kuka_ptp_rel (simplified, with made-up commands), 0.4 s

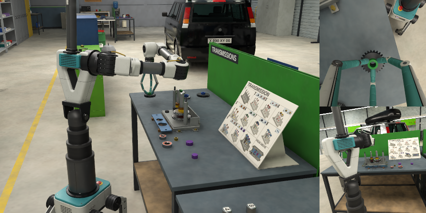R joints 82 50 -69 104 -96 102 152, 507 -187 78, 0 0 -100, 19 98 0, 23, tips 0 -18 198, 16 9 198, -15 10 198. Torso joints 282. Base. Camera -1267 -1204 665, 84 45 -32, 47 -88 0

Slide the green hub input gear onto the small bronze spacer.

PTP_REL {A1 2.33, A2 10.73, A3 4.35, A4 5.01, A5 6.06, A6 4.28, A7 -2.56}
GRIP(19.5)
SET_index({index_x -0.9, index_y 0.9, index_z -0.1})
